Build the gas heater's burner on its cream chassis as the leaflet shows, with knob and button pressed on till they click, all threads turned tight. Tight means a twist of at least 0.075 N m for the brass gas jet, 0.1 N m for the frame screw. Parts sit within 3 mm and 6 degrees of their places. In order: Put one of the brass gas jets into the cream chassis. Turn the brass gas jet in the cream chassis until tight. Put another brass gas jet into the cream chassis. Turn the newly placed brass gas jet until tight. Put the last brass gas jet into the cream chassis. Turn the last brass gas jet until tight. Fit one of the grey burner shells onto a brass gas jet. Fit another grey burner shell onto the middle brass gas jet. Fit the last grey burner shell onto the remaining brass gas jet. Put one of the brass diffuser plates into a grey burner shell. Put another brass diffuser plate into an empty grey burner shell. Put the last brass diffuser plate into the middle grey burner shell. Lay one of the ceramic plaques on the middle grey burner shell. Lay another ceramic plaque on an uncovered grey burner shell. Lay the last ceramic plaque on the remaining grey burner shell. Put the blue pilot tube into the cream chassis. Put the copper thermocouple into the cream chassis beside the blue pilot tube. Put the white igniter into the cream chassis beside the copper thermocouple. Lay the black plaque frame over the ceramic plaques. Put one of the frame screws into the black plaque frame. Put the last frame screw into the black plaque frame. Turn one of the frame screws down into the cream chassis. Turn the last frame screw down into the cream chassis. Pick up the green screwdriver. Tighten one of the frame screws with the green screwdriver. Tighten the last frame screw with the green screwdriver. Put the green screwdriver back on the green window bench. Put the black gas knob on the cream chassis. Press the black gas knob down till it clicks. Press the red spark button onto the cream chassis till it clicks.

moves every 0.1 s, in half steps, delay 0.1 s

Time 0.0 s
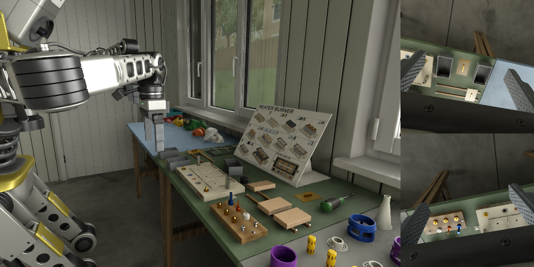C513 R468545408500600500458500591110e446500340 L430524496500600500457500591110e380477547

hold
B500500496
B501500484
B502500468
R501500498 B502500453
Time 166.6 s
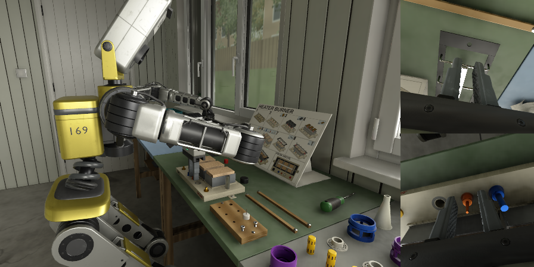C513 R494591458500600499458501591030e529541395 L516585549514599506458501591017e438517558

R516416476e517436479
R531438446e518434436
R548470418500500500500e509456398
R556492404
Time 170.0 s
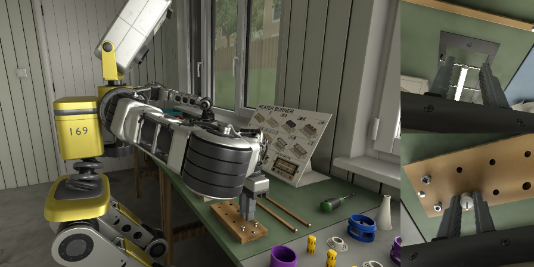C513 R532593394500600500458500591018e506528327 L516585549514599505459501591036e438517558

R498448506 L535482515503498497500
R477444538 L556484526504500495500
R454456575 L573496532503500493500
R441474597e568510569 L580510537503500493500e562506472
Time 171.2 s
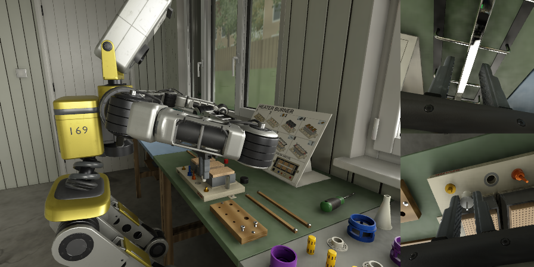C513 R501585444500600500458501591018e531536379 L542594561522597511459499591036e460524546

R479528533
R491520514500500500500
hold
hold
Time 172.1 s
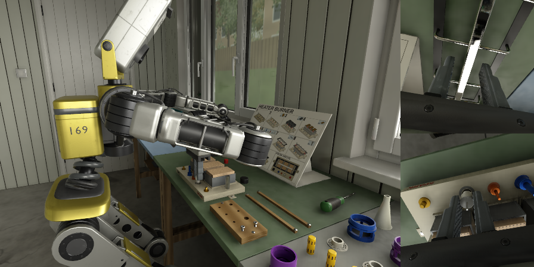C513 R498589449500600500458500591018e531539385 L542594561522597511459499591036e460524546

R501510498
R501512498
R500512500
R500510500
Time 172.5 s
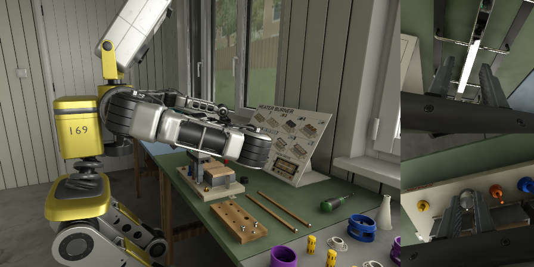C513 R498591448500600501458500591018e531540384 L542594561522597511459499591036e460524546

R499510502
hold
R500502500
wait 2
R500502500500500500511 L500500500500500500464
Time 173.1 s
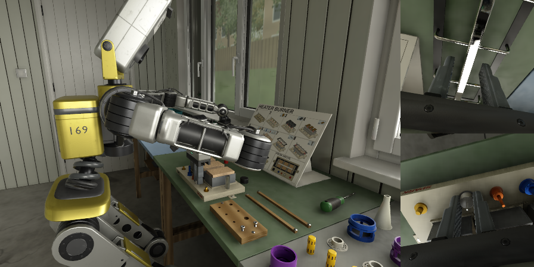C513 R498593449500600501458500591018e530541384 L542594561522597511459499591036e460524546

hold
hold
hold
R500486500 L498488499500496500500
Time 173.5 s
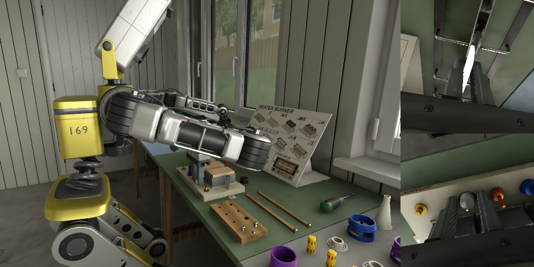C513 R498593449500600501458500591029e530541384 L542594561522597511459499591011e460524546

R500458500 L494460498500486500500
R506440483500490500500 L481436488500470500500
R522440448498468499500 L455428466498450499500
R534456417500452500500 L437436442498434499500
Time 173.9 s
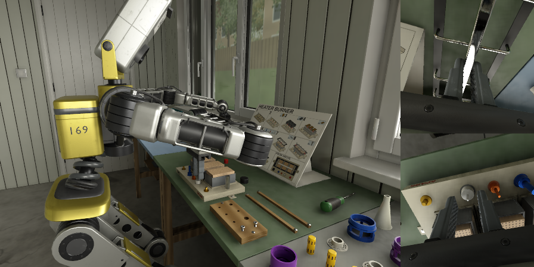C513 R499586447500600501455500589029e531538383 L540587560521597513449499586011e458520548

R541474398500444500500 L432450420500428500500
R545488389500442500500 L434464404500428500500
R547496387498440499500 L438472393499426502500
R545502389498440499500 L446476383497426501500e525470480
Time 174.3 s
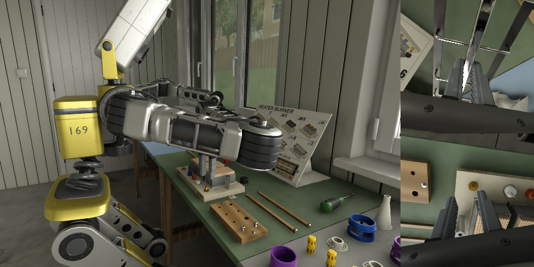C513 R507579427500600501425499566029e527531358 L526576544513597522414500550011e451511552

R545506389498440499500 L454480373498426499500
R545510387498440499500 L460484369500426500500
R547512387498440499500 L465488367499426502500
R545516393498442499500 L472490367497432501500
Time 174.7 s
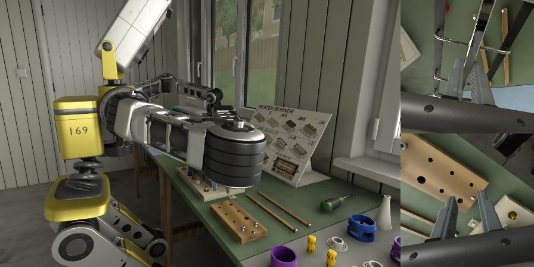C513 R517580404500600501404500528029e511526331 L516572519500597525400501498011e458506546

R539520404500446500500 L479494370498446499500
R530524426500456500500 L484498374500464500500
R520528454498470499500 L490504376500482500500
R509524478498484499500 L496508383
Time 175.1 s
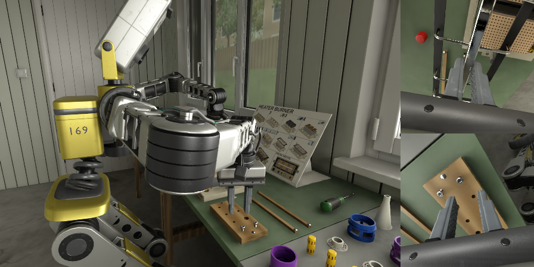C513 R526584384500600501400500490029e494521319 L512570491490597523409501459011e472505533

R504514491 L498512392e546504424
R501504498500498500500 L501518415e535508436
L501526447e523514457
L500526477e509510482
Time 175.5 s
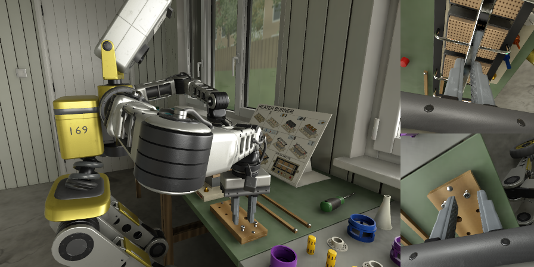C513 R527588380500600500401500483029e492521318 L511573468490597523410501457011e482506517

L501512492e501504496
hold
hold
L499500502
